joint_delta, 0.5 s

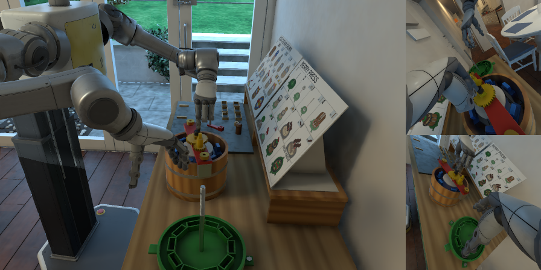R joints -11 90 12 131 98 -55 -11, 461 -409 1056, 0 0 -100, 68 73 0, 104, tips 9 -10 133, 25 112 135, 6 113 135, -11 113 131. L joints 54 30 -54 119 64 -59 8, 517 -111 1021, -2 -25 -97, -17 96 -24, 0, tips 22 -48 87, 19 -52 135, 7 -47 80, -11 -43 71. Torso joints 773. Base. Camera 637 -931 1463, -11 86 -50, 99 14 2

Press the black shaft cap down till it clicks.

R509501491496502500498500t500500500i500500500m500500500r500500500 L489496490488492509487500t500500500i500500500m500500500r500500500 B500500500
